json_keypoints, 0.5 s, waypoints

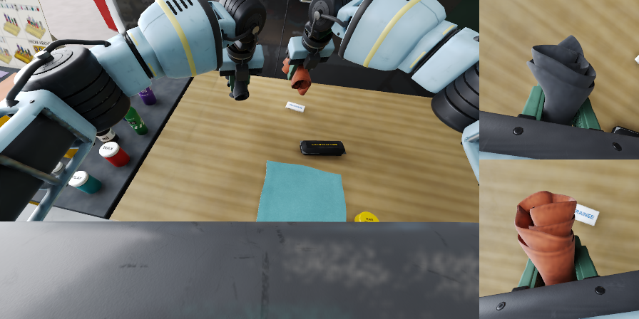R 700 -185 189, 34 4 -94, 13 -99 1, 31. L 638 4 190, 30 4 -95, 13 -99 0, 30. Base. Head 0 58. Camera 164 1 518, 53 0 -85, 0 -100 0
{"right": {"points": [659.6, -189.7, 302.0, 696.7, -160.2, 188.9, 703.3, -210.4, 189.2]}, "left": {"points": [601.3, -0.7, 304.1, 640.9, -21.2, 189.9, 634.6, 28.3, 189.8]}, "base": [0.0, 0.0, 0.000], "head": [0.002, 1.010]}

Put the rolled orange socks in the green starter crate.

{"right": {"points": [659.5, -190.3, 302.0, 696.7, -160.9, 188.9, 703.2, -210.7, 189.2]}, "left": {"points": [600.9, -1.4, 304.3, 640.5, -21.6, 190.1, 634.3, 27.4, 189.9]}, "base": [1.4, -13.8, -0.009]}
